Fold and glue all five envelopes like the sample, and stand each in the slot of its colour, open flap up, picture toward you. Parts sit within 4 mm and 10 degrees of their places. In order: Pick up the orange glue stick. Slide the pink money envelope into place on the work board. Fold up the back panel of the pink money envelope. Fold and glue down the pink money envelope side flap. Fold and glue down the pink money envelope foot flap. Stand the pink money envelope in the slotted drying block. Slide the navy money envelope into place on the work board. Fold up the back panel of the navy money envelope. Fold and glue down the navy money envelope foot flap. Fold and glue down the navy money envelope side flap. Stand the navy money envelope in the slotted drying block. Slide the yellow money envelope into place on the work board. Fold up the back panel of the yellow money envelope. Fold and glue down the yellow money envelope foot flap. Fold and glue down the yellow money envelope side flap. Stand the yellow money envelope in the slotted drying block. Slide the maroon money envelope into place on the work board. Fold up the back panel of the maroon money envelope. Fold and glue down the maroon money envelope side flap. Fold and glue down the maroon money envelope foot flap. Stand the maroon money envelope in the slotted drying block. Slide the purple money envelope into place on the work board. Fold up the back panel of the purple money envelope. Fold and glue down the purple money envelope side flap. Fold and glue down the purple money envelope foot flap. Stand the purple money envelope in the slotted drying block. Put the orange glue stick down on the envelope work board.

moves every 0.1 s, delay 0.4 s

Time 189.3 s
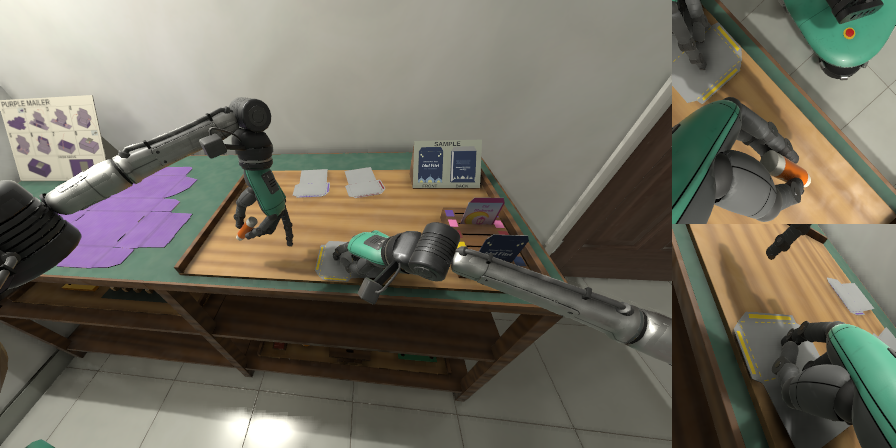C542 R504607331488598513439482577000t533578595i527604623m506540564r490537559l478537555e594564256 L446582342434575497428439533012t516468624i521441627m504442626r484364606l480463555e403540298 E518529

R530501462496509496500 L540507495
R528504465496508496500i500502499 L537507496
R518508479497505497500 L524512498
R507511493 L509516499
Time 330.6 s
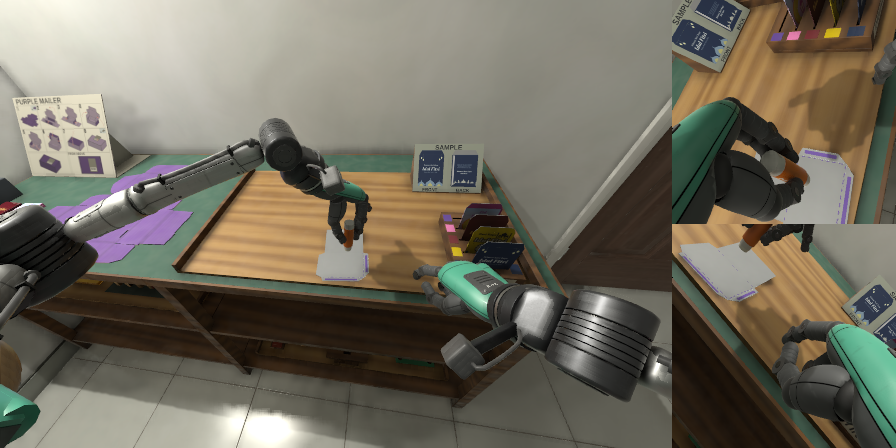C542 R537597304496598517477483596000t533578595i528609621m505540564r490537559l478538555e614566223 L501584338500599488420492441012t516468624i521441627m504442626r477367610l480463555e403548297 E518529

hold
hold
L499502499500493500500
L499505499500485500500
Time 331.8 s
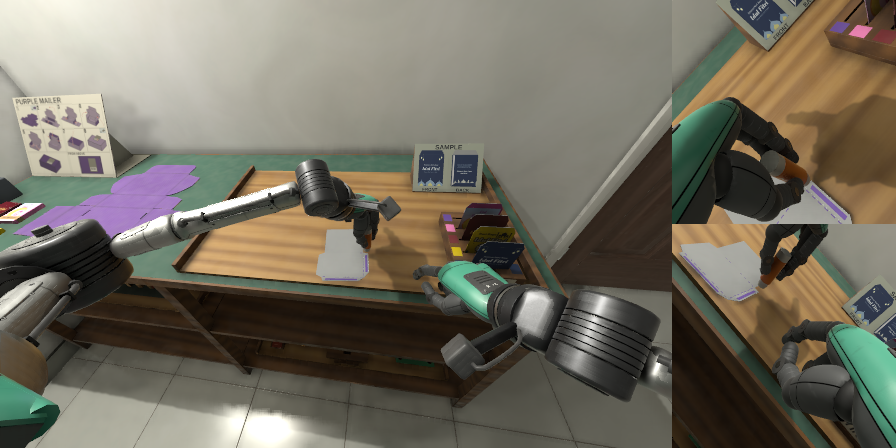C542 R537597304496598517477483596000t533578595i528609621m505540564r490537559l478538555e614566223 L509594343509600500454504412012t516468624i521441627m504442626r477367610l480463555e410555300 E518529

L500508499
hold
hold
R500500500
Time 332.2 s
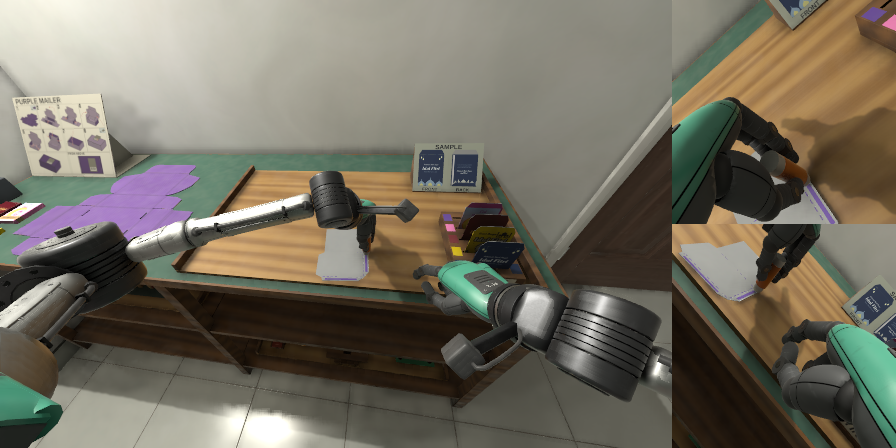C542 R537597304496598517477483596000t533578595i528609621m505540564r490537559l478538555e614566223 L508597343509600501472504404012t516468624i521441627m504442626r477367610l480463555e413558301 E518529

hold
L499503498499502501500
L499503497499503501500
L499503495500504500500
L499503494500504500500
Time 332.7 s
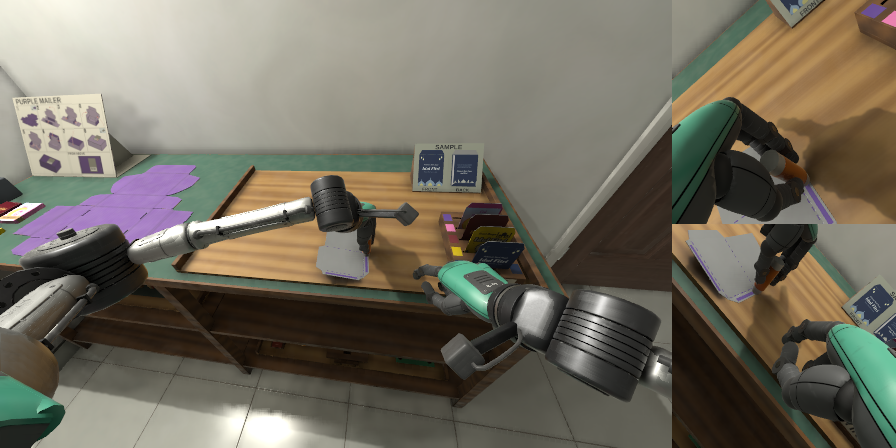C542 R537597304496598517477483596000t533578595i528609621m505540564r490537559l478538555e614566223 L508598343509600502472504404012t516468624i521441627m504442626r477367610l480463555e414558301 E518529

L499503494499504500500
L499503495499504500500
L499503495500504501500
L500503494500504501500
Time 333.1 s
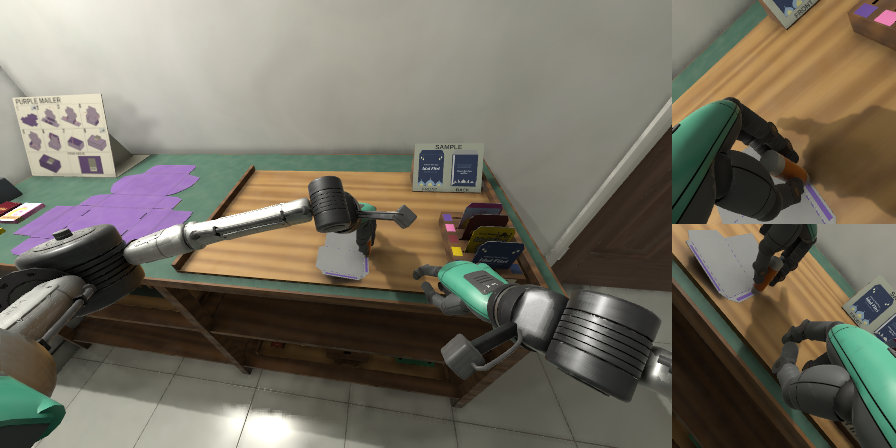C542 R537597304496598517477483596000t533578595i528609621m505540564r490537559l478538555e614566223 L508598342509600502468504405012t516468624i521441627m504442626r477367610l480463555e413558300 E518529

L500503494499504500500
L499503494499504500500
L499503494499504500500
L499503494499504500500
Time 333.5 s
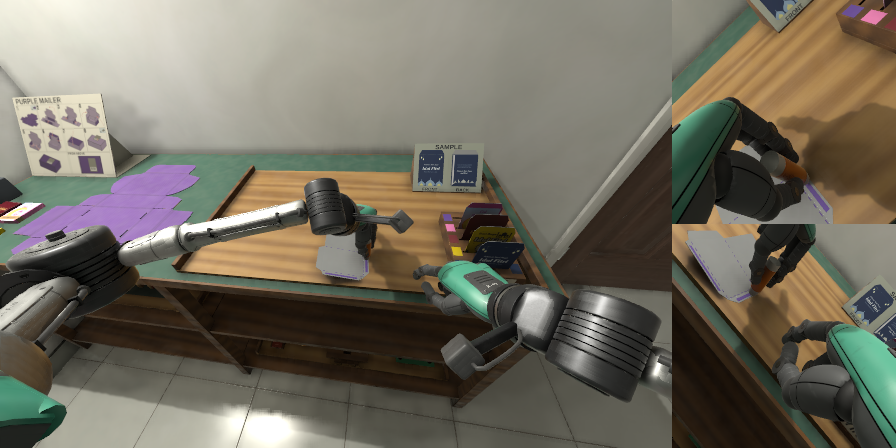C542 R537597304496598517477483596000t533578595i528609621m505540564r490537559l478538555e614566223 L508598340508600501463504407012t516468624i521441627m504442626r477367610l480463555e411558299 E518529

L499503494500504501500
L499503494500504501500
L499503495499504500500
L499503495499504500500
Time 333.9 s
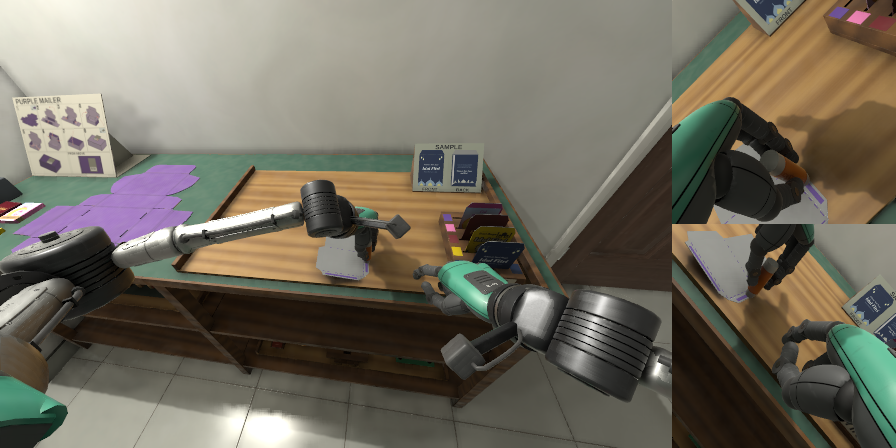C542 R537597304496598517477483596000t533578595i528609621m505540564r490537559l478538555e614566223 L508598338509600500458504409012t516468624i521441627m504442626r477367610l480463555e410558299 E518529

L499503494499504500500
L499503494499504500500
L499503494500504501500
L499503494500503501500
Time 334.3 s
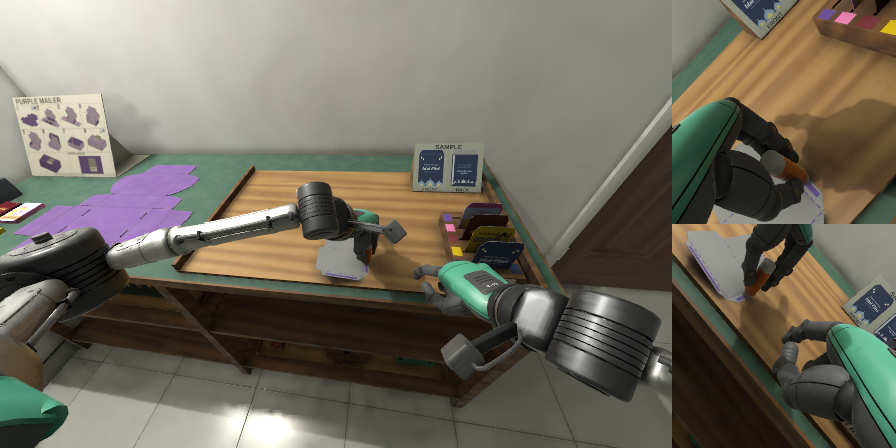C542 R537597304496598517477483596000t533578595i528609621m505540564r490537559l478538555e614566223 L508598336509600500454504411012t516468624i521441627m504442626r477367610l480463555e409557298 E518529

L499503494499504500500
L499503495499504500500
L499503495500504500500
L500502494500504500500
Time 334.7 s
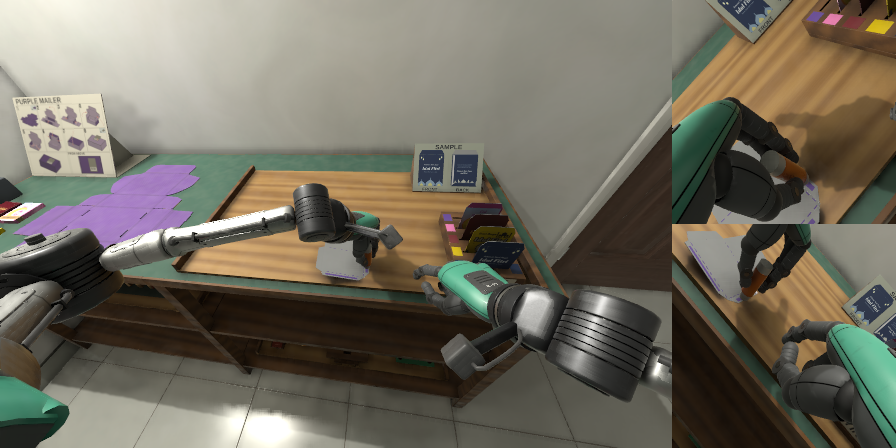C542 R537597304496598517477483596000t533578595i528609621m505540564r490537559l478538555e614566223 L508598334508600500449504414012t516468624i521441627m504442626r477367610l480463555e407557297 E518529

L500497496
L499493498499502501500
L497492498500507500500e495491499
L496495496500513500500
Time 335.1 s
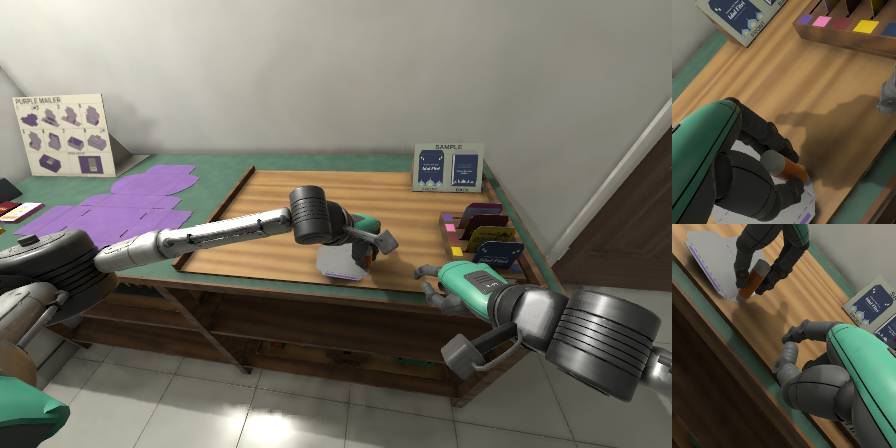C542 R537597304496598517477483596000t533578595i528609621m505540564r490537559l478538555e614566223 L508598332509600499445504417012t516468624i521441627m504442626r477367610l480463555e406557297 E518529

L495498495500515500500
L495498496500516500500
L494498496500516500500
L495499496500516500500
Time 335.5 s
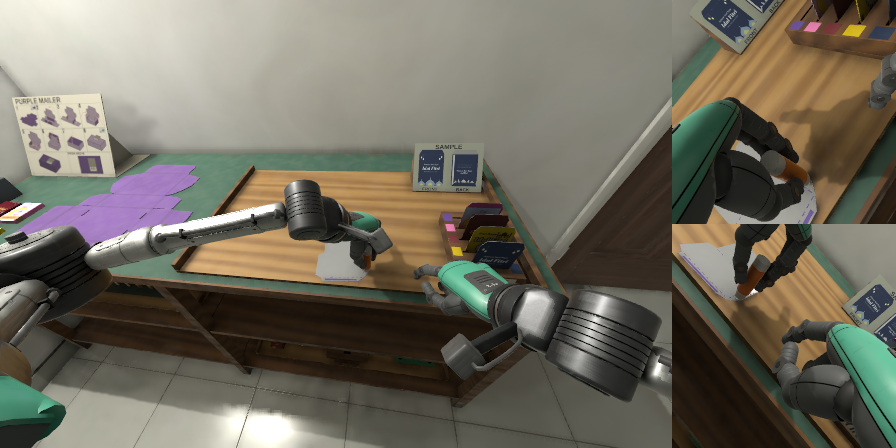C542 R537597304496598517477483596000t533578595i528609621m505540564r490537559l478538555e614566223 L507596330508600498438504421012t516468624i521441627m504442626r477367610l480463555e405555296 E518529

L495499495500516500500
L495499495499516500500
L494499495499516500500
L495499496500515499500
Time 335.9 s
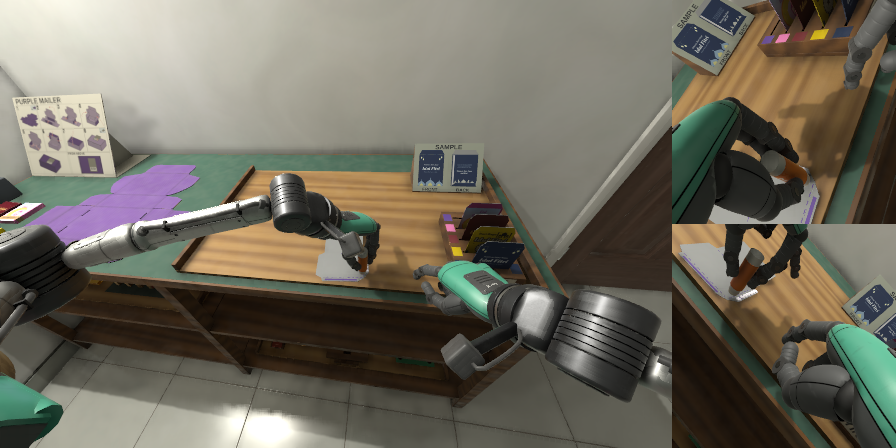C542 R537597304496598517477483596000t533578595i528609621m505540564r490537559l478538555e614566223 L505595329507600497422503438012t516468624i521441627m504442626r477367610l480463555e401553294 E518529

L497499498500509499500
L499499499500503500500
hold
hold
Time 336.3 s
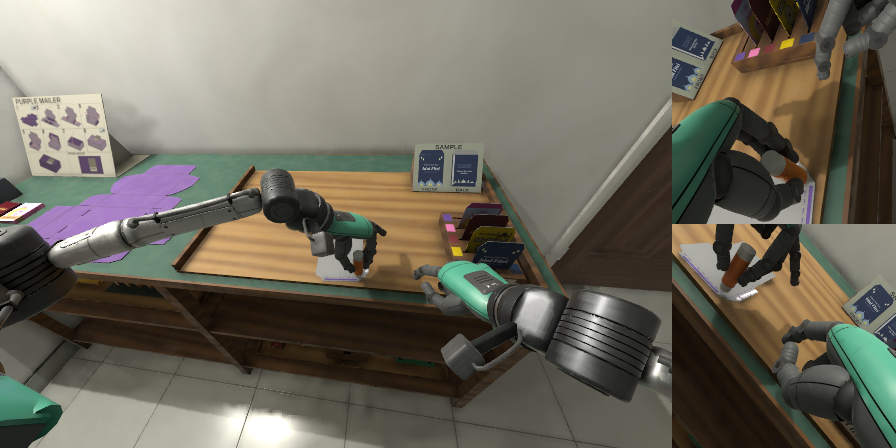C542 R537597304496598517477483596000t533578595i528609621m505540564r490537559l478538555e614566223 L502595326506600495409503458012t516468624i521441627m504442626r477367610l480463555e398551293 E518529

L500505499
L499510498
L499510498
L499507499500501500500
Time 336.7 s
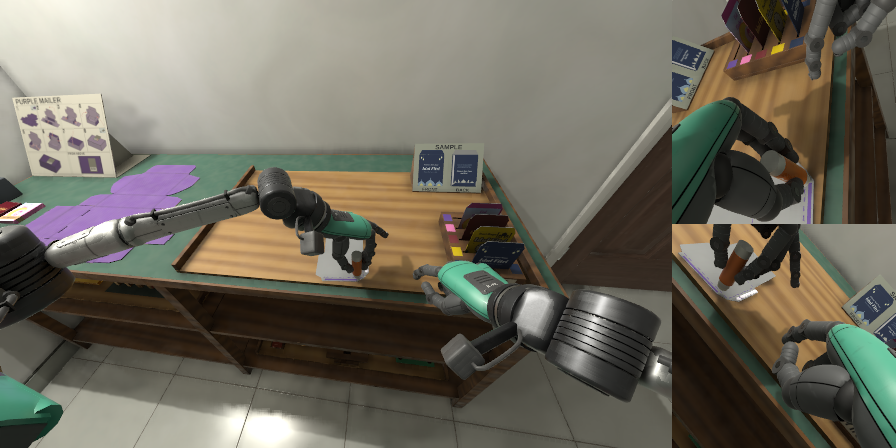C542 R537597304496598517477483596000t533578595i528609621m505540564r490537559l478538555e614566223 L502595326506600494407503463012t516468624i521441627m504442626r477367610l480463555e398551292 E518529

L498504500499502500500
L496503500499504501500
L495503501500504501500
L494503501500504500500
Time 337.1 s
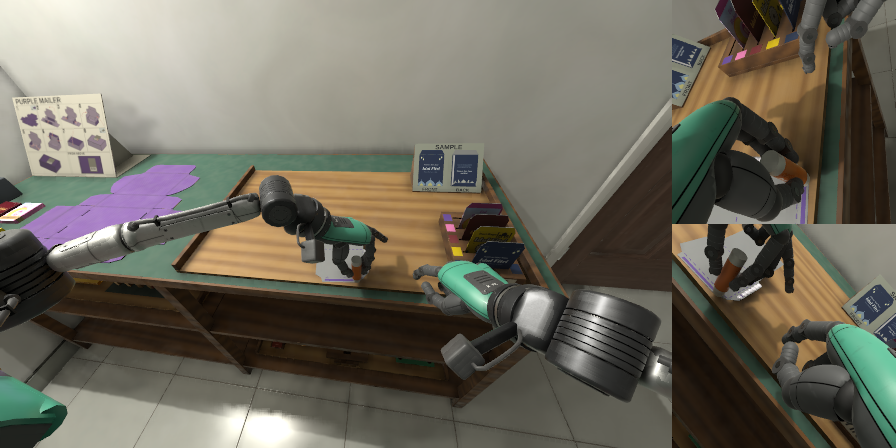C542 R537597304496598517477483596000t533578595i528609621m505540564r490537559l478538555e614566223 L502598326506600495407503463012t516468624i521441627m504442626r477367610l480463555e397552292 E518529

L494503500500504500500
L494503500500505500500
L494503500499505501500
L494503501499505501500
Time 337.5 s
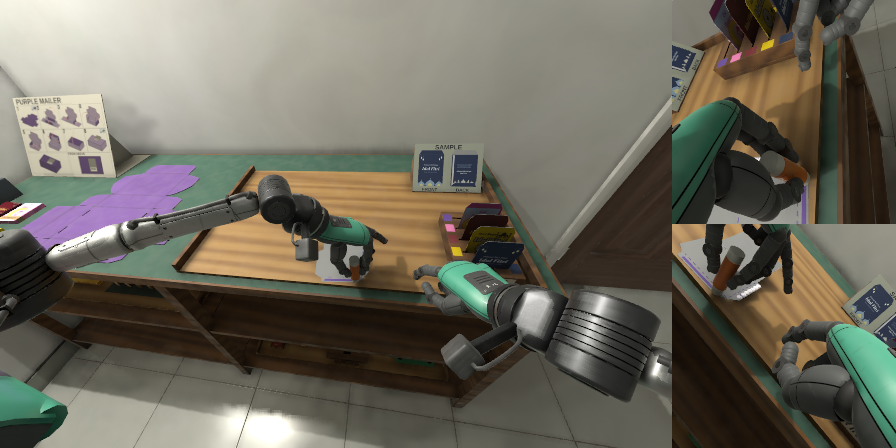C542 R537597304496598517477483596000t533578595i528609621m505540564r490537559l478538555e614566223 L501598326505600494405503468012t516468624i521441627m504442626r477367610l480463555e397552292 E518529

L494503501500504501500
L494503500500504500500
L493503500500505500500
L493503500500505501500
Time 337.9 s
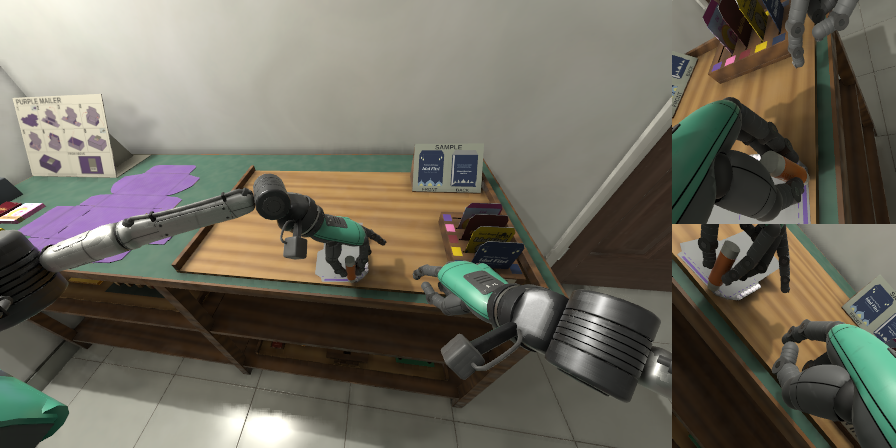C542 R537597304496598517477483596000t533578595i528609621m505540564r490537559l478538555e614566223 L499598326505600493403503474012t516468624i521441627m504442626r477367610l480463555e396551291 E518529

L494503500499504501500
L494503501499504501500
L494503501500505500500
L494503500500505500500
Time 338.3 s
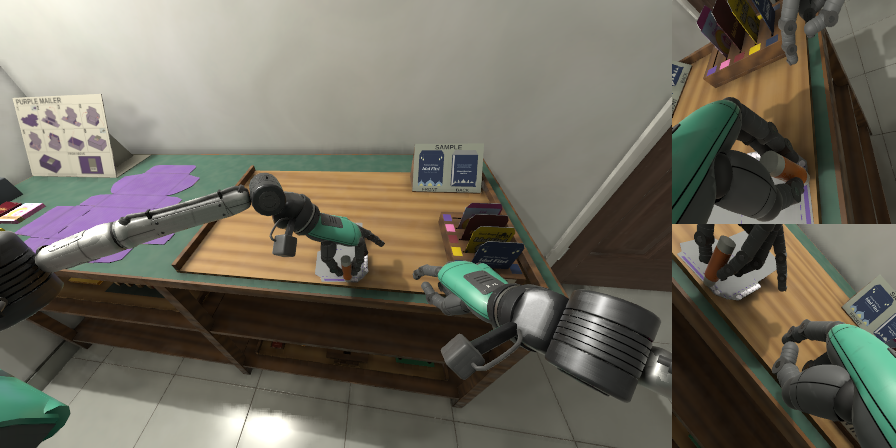C542 R537597304496598517477483596000t533578595i528609621m505540564r490537559l478538555e614566223 L497598326505600494402504481012t516468624i521441627m504442626r477367610l480463555e395551290 E518529

L494503500500504501500
L494503500499504501500
L493503501499505501500
L494503501500505500500
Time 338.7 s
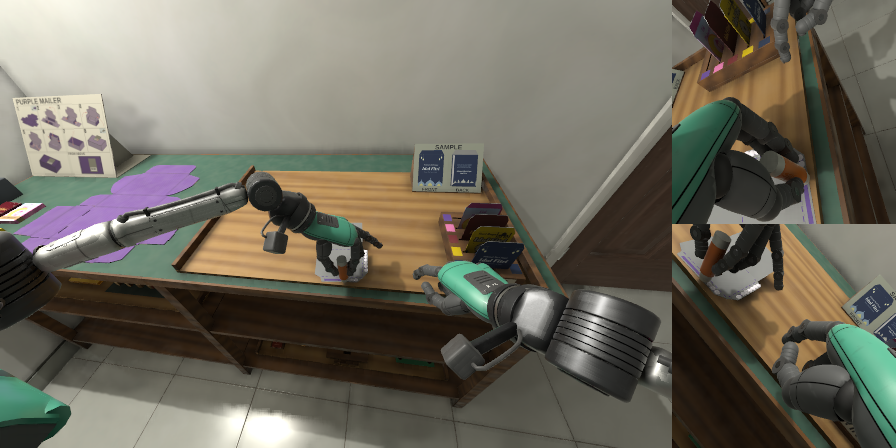C542 R537597304496598517477483596000t533578595i528609621m505540564r490537559l478538555e614566223 L495598326505600493401504487012t516468624i521441627m504442626r477367610l480463555e395551290 E518529

L494503500500505500500e499496500
L494503500500504501500
L494503500500504501500
L494503500499505500500
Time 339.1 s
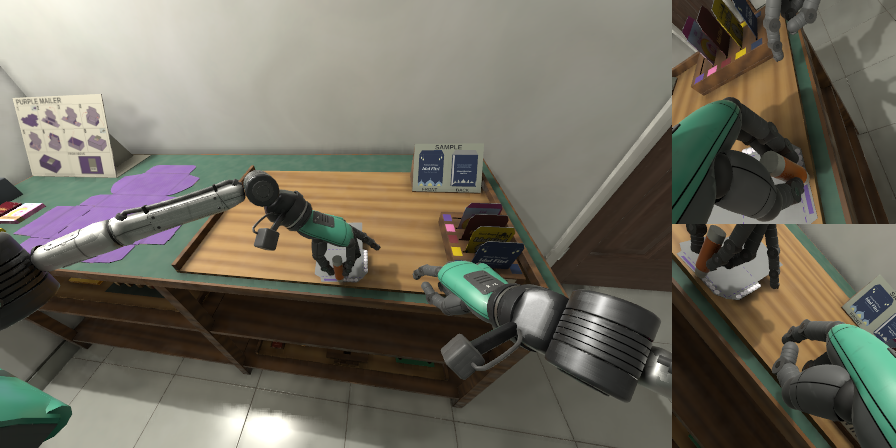C542 R537597304496598517477483596000t533578595i528609621m505540564r490537559l478538555e614566223 L493598326504600493400503494012t516468624i521441627m504442626r477367610l480463555e394551290 E518529

L494503501499505500500
L494503501500504501500
L494503500500504501500
L493503500500505500500
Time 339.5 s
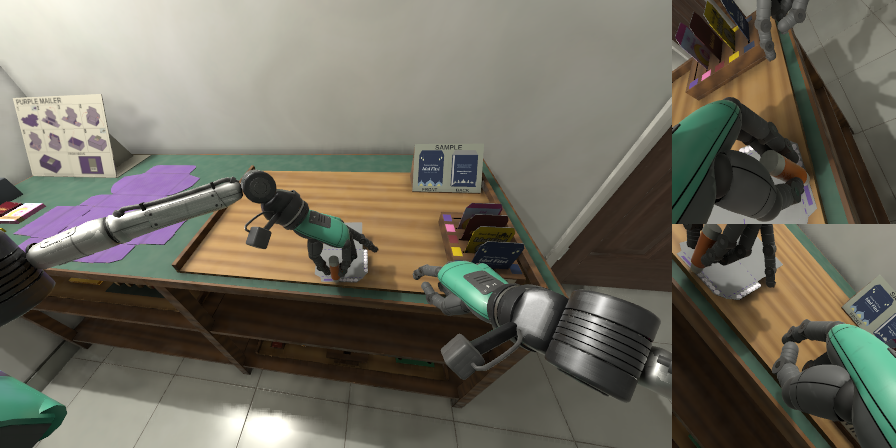C542 R537597304496598517477483596000t533578595i528609621m505540564r490537559l478538555e614566223 L491598326503600493400503500012t516468624i521441627m504442626r477367610l480463555e394550290 E518529

L493503500500505500500
L494503500499504501500
L494503501499504501500
L494503501500505500500
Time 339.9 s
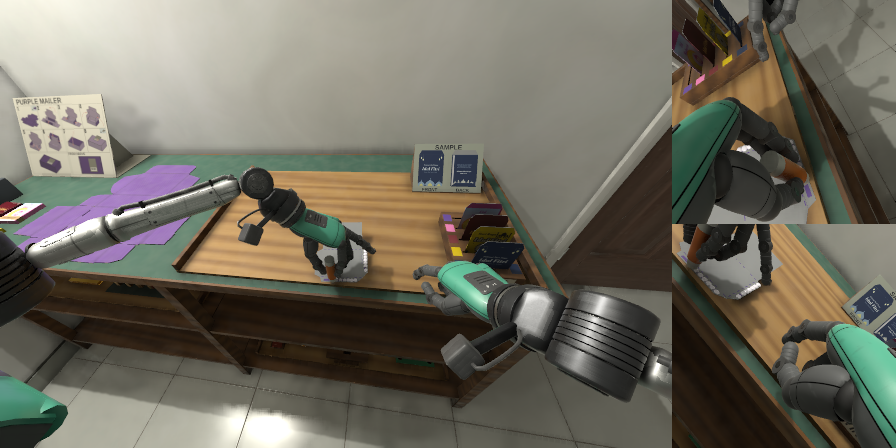C542 R537597304496598517477483596000t533578595i528609621m505540564r490537559l478538555e614566223 L489598327503600492400503507012t516468624i521441627m504442626r477367610l480463555e394550289 E518529

L494503500500505500500
L494502500500504501500
L496494500
L497486500500501502500
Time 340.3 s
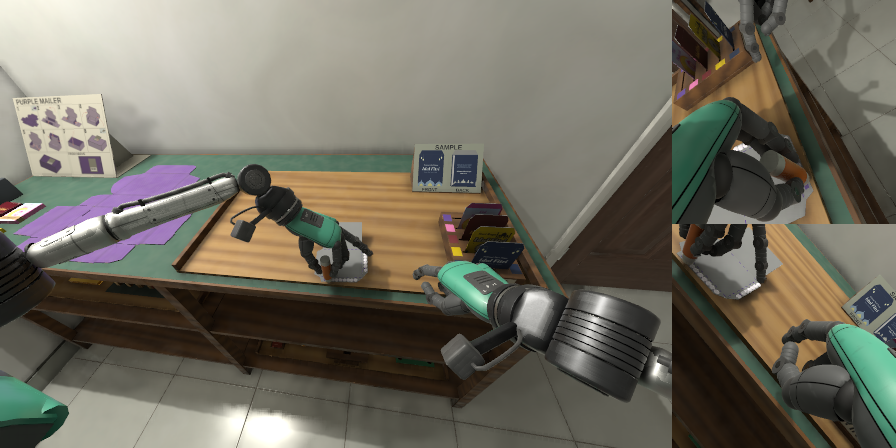C542 R537597304496598517477483596000t533578595i528609621m505540564r490537559l478538555e614566223 L487598327502600492401503513012t516468624i521441627m504442626r477367610l480463555e394550289 E518529

L495483499501501507500
R499499503500499500500 L492485497503501513500
R492500521498494503500 L491487497504500515500
R485500541497488505500 L490489497505500516500
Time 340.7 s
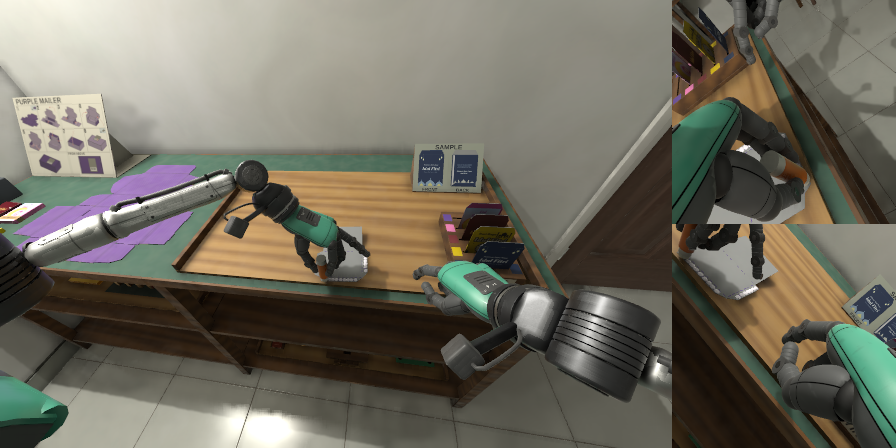C542 R537597304496598517477483596000t533578595i528609621m505540564r490537559l478538555e614566223 L485596327501600492402503518012t516468624i521441627m504442626r477367610l480463555e394550289 E518529

R482500551496486506500 L490492498505500517500
R481500553496485507500 L490495498504500517500
R481500552497485507500 L490497497504500516500
R481501552497486507500 L489500496505500516500
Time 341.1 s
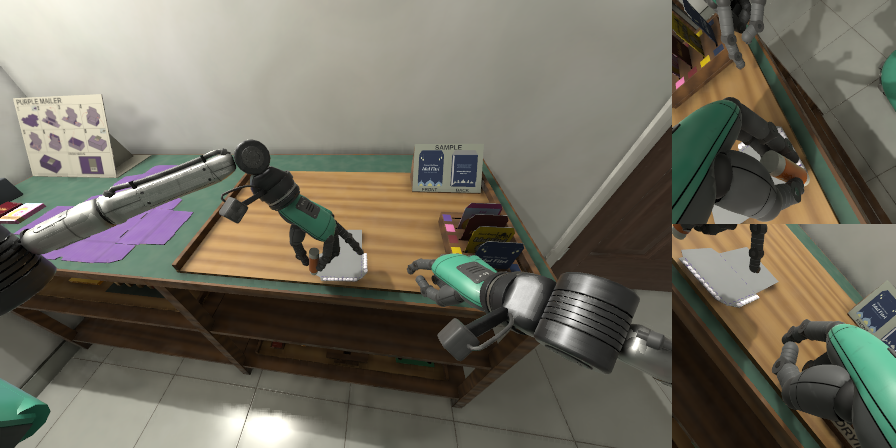C542 R535597310493599515472484595000t533578595i528609621m505540564r490537559l478538555e613567226 L481590326484599497403484518012t516468624i521441627m504442626r477367610l480463555e395547292 E518529

R481506552497486507500 L489501497505500516500
R482511552497486507500 L490501498504500516500
R483515549497488506500 L490501497504500516500
R484516545497489505500 L491501497504500515500e510495508
